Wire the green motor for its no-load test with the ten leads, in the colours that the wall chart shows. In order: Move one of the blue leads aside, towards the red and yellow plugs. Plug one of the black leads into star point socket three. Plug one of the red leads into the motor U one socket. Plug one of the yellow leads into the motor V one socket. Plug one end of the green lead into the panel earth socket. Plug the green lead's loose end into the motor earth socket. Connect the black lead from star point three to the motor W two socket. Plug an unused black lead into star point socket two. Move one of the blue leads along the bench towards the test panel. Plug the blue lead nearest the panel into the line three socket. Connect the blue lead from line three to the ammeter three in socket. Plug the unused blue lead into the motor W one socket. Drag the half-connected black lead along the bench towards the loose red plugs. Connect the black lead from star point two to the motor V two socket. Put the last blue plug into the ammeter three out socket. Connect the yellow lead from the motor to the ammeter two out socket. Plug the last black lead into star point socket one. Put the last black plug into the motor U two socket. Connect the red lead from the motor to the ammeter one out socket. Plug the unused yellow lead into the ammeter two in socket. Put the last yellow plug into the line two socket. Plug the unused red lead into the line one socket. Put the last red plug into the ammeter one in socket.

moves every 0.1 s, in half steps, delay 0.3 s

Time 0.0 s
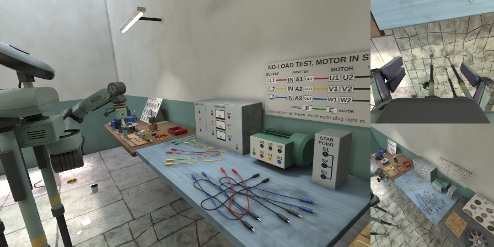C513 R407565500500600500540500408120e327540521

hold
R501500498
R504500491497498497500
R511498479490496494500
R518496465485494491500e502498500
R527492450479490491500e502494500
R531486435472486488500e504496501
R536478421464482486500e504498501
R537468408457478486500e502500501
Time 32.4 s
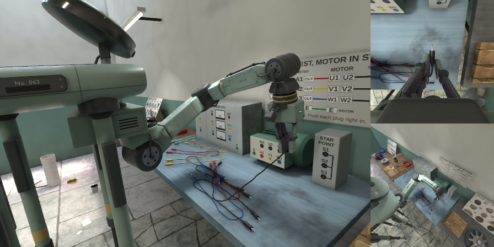C513 R572559395514599508552500415011e515520464

R576588525e523542494
R569582522501502498500
R561570520
R550554519
R540544519
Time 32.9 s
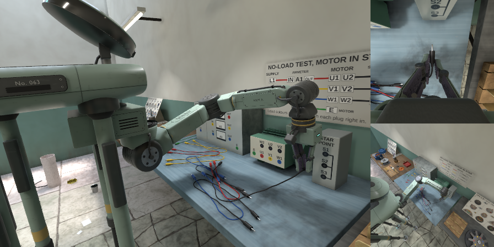C513 R590580401513599508551500414011e521531463

R529532516
R521522511
R512512507
hold
hold
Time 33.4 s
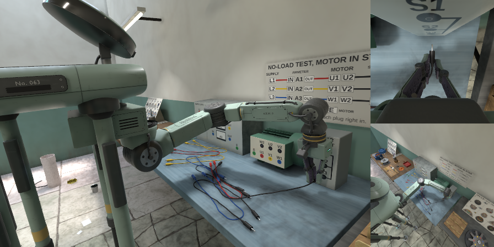C513 R601593406514599508551500414011e525540461

hold
hold
R505502505
R509504510500498500500e501496498
R511504510
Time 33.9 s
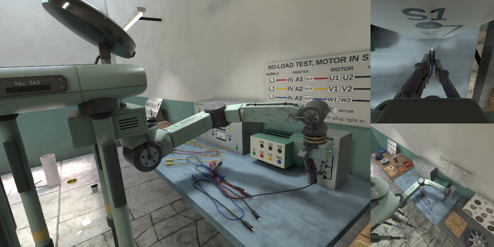C513 R602594406515599508551500414011e526541461

R510500508
R510500506
R512500507
R516500508
R517500510
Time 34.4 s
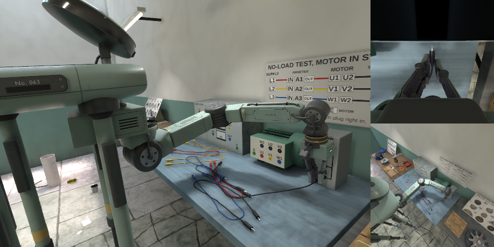C513 R604594408514599508552500414011e526541460

R519502512
R519502512
hold
R512502507
hold
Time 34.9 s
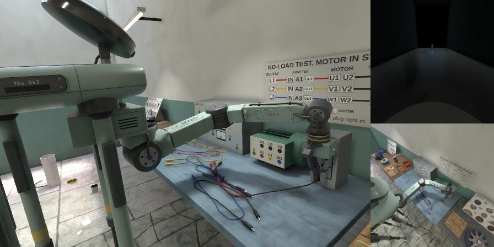C513 R608594410513599508552500414011e527541459

hold
R505502503
R498502499
hold
R498500499
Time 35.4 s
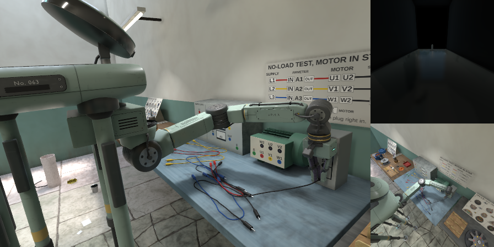C513 R608594410513599508552500415011e527542458

R498500499
hold
R498500499500500500515
hold
hold
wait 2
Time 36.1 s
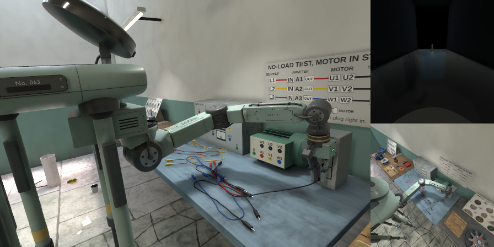C513 R608594410515599509552500414012e527542459

hold
R498498499
R488484493
R477466489e491476504
R460456495500496500500e480468517
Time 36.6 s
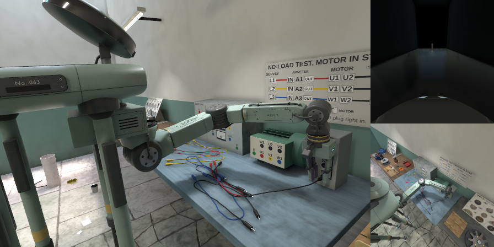C513 R608594410515599509552500414026e527542459

R445458509499490502500e470470530
R430470536499482502500e457478550
R422488560499476502500e442486566
R416496576499472502500e430492575
R414500577499472502500e424494570
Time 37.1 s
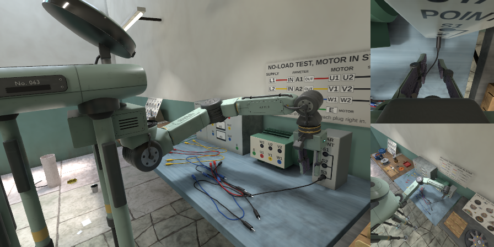C513 R598585410514599509556499417026e523536463

R414502577499470504500e421494565
R412500579497470505500e414496562
R416500578497470503500e411498557
R414500579499470502500e406500552
R414500579499470504500e404500544
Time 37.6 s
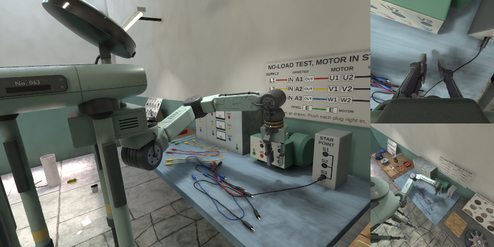C513 R575584430511599511576499434026e503533482

R414500579499470504500e400500537
R412502579497470503500e395506532
R414500579497470503500e391508527
R413500581499470502500e391508518
R414500579499470502500e392512512
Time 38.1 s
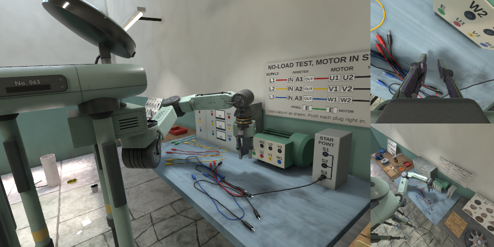C513 R552584452506599512591499457026e477533495

R421500571499474502500e400510504
R429502565499476502500e411510499
R449510552499482502500e434514498
R468520539500488502500e459518500
R484526529500494502500e478518501
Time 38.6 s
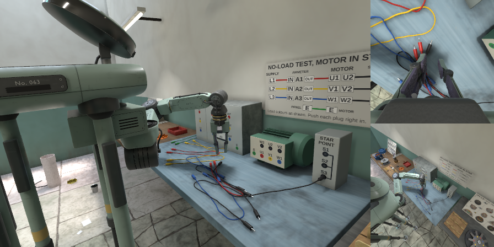C513 R529584472503599511598499483026e447536500

R496524516e492512502
R500516508e496504501
hold
hold
hold
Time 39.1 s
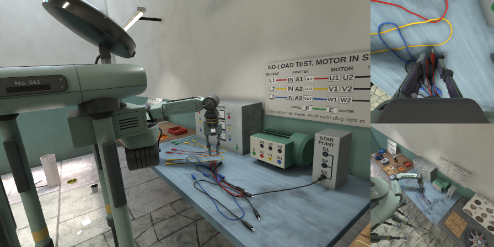C513 R523589480501599510600500490026e436540500

R503514514500496500495
R505530528500494500500
R504540534498492500500
R504538532500492498500
R504534524500494498500
R502526510
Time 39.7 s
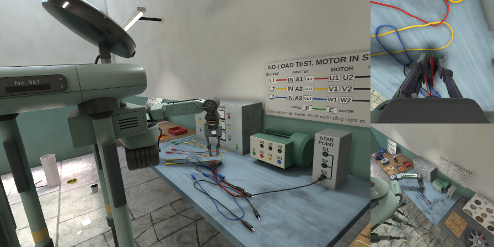C513 R523593483501599510600500493022e436542500

R500520500
R500514490
R499508486
R496502484
R489500488
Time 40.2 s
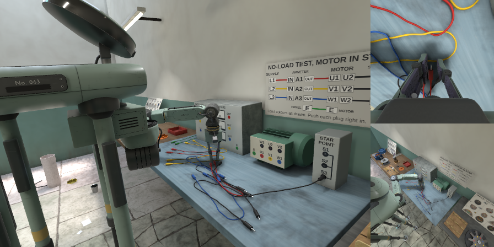C513 R524601488501600509600500497021e435547501

R484500494e486492495
R495500495
R510500491
R512500483
R503502479
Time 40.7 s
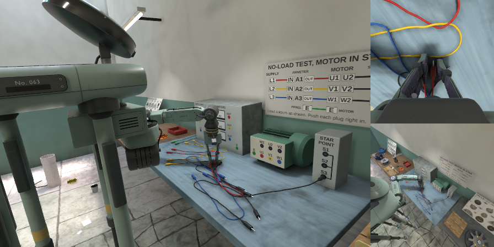C513 R522602485501600510600499497021e434547501

R498502476
R498500474
R500500475
R499502480
R499502488
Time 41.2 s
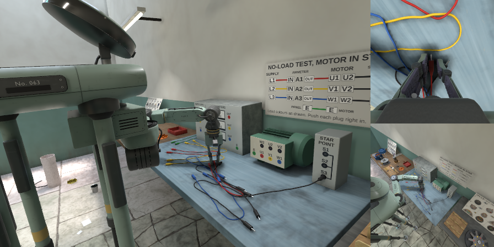C513 R523602480501600510600500497021e436546501

hold
hold
R500502500
R500504500500500500479
R500504500
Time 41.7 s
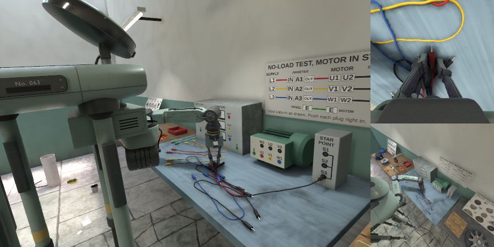C513 R523603476501600510600499497021e438546501

hold
hold
hold
hold
hold
